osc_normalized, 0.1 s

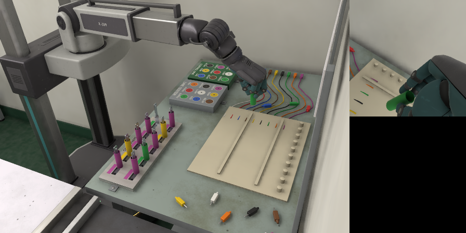R 797 -96 972, 0 16 -99, 100 0 0, 11, tips 15 33 121, 23 61 122, 6 58 123, -8 28 64, -17 31 56. Base. Camera 1018 -978 1517, -41 71 -57, 89 46 -7

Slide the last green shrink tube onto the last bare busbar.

[-0.116, -0.070, 0.011, 0.045, 0.005, 0.001, 1.00, 0.000, 0.000, 0.000, 0.000, 0.000, 0.000, 0.000, 0.000, 0.000, 0.000, 0.000, 0.000, 0.000, 0.000, 0.000, 0.000, 0.000, 0.000]
